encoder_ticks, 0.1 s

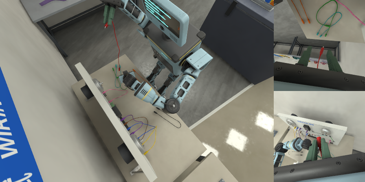R joints 160 25 -69 73 102 -96 31, 457 -100 712, 64 37 -67, 50 -87 1, 12. L joints 105 24 -74 98 107 -68 146, 446 -51 263, -17 -64 -74, 97 -26 0, 44. Torso joints 445. Base. Camera 657 403 1133, -22 -30 -93, -80 60 -1
3872,2335,1259,2883,3203,953,2396,12,3240,2319,1205,3167,3270,1273,3709,44,445,0,0,2048

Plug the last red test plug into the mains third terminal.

3872,2335,1259,2883,3203,953,2396,0,3240,2319,1205,3167,3270,1273,3709,44,445,0,0,2048
